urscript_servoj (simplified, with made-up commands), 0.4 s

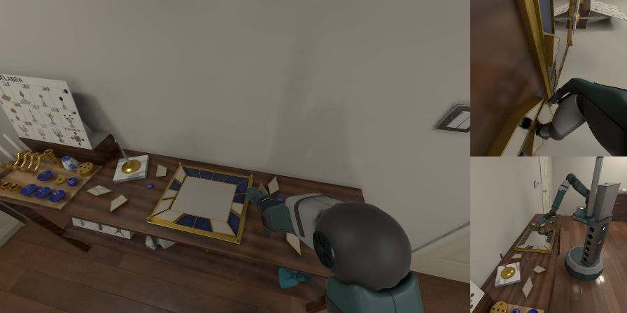R joints -67 42 114 -35 -64, 324 564 823, 71 30 -63, -39 92 0, 26, tips 15 17 124, 15 73 125, 7 44 63. Torso joints 561. Base. Head 57 46. Camera -16 241 1514, 38 59 -72, 84 -54 0
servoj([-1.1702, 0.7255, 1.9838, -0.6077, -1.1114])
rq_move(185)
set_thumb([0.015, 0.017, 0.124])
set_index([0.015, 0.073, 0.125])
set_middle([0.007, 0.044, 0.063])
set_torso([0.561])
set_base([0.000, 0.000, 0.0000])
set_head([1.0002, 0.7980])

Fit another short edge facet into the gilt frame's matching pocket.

servoj([-1.2415, 0.6761, 1.9545, -0.5285, -1.1212])
rq_move(225)
set_thumb([0.015, 0.028, 0.123])
set_index([0.016, 0.062, 0.123])
set_base([0.000, 0.000, 0.0004])
set_head([0.9991, 0.7984])
